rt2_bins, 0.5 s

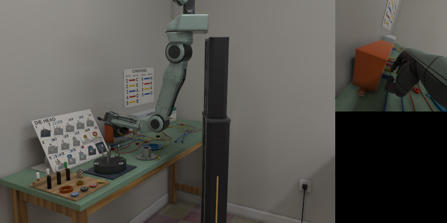R 472 -410 62, 10 -46 -88, -53 -77 35, 9, tips 22 36 129, 23 77 130, 8 52 88, -13 49 78. Base. Camera 132 1633 586, 1 -98 -18, -100 -1 0

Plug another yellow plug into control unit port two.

0 114 136 144 128 128 128 235 128 128 128 128 128 128 128 128 128 128 128 129 128 128 128
